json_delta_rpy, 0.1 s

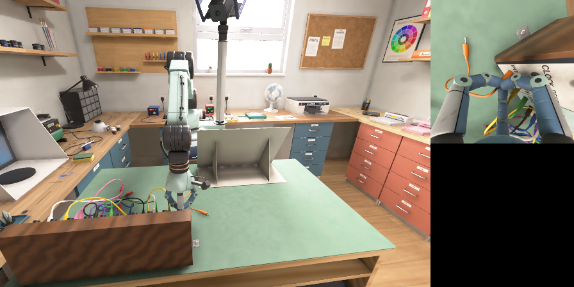R 614 -26 891, 4 -1 -100, 50 -87 2, 0, tips 0 -9 133, 4 3 129, -8 6 133. Base. Camera 1140 13 1339, -92 13 -38, 13 99 1

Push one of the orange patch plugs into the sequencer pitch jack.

{"arm": {"grip": 0.14, "thumb": {"thumb_x": 0.0, "thumb_y": -6.1, "thumb_z": 1.9}, "index": {"index_x": 5.7, "index_y": 3.1, "index_z": 2.0}, "middle": {"middle_x": -6.4, "middle_y": 3.5, "middle_z": 2.4}}}
